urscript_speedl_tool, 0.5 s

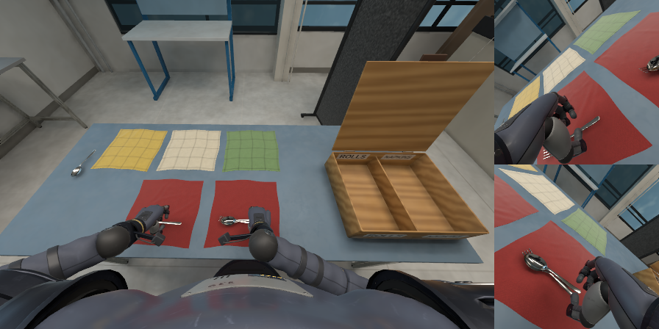R 24 644 182, 0 100 0, 0 0 100, 10, tips 18 29 107, 18 65 108, 7 44 74, -10 40 66, -21 39 59. L -314 644 188, 0 100 0, -9 0 -100, 10, tips 17 -29 106, 18 -65 108, 6 -43 74, -10 -40 66, -22 -40 59. Base. Head 0 54. Camera 715, 0 81 58, 100 0 0

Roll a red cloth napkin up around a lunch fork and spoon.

speedl(in_tool([-0.051, -0.034, -0.004, 0.01, 0.00, -0.10]), a=5) # right
rq_move(227) # right
set_thumb([0.000, 0.000, 0.000]) # right
set_index([0.000, 0.000, 0.000]) # right
set_middle([0.000, 0.000, 0.000]) # right
set_ring([0.000, 0.000, 0.000]) # right
set_little([0.000, 0.000, 0.000]) # right
speedl(in_tool([0.070, 0.019, -0.003, 0.00, 0.00, 0.03]), a=5) # left
rq_move(229) # left
set_thumb([0.000, 0.000, 0.000]) # left
set_index([0.000, 0.000, 0.000]) # left
set_middle([0.000, 0.000, 0.000]) # left
set_ring([0.000, 0.000, 0.000]) # left
set_little([0.000, 0.000, 0.000]) # left
set_base([0.000, 0.000, 0.000])
set_head([0.00, 0.00])
